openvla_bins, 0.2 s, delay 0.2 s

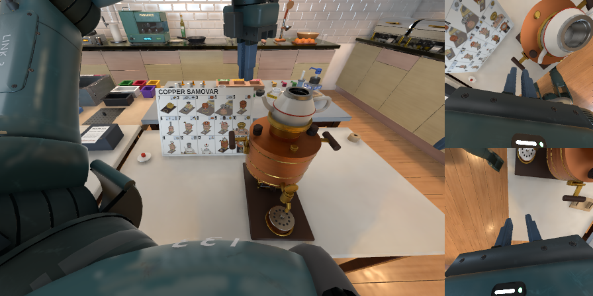R 365 3 224, 0 73 68, -30 -65 70, 28. L 56 -179 358, 6 70 71, 54 58 -62, 12. Base. Head 29 43. Camera 508, 0 -73 -68

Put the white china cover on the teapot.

128 128 128 128 128 128 65 92 134 144 130 128 123 89 128 128 128 128 128
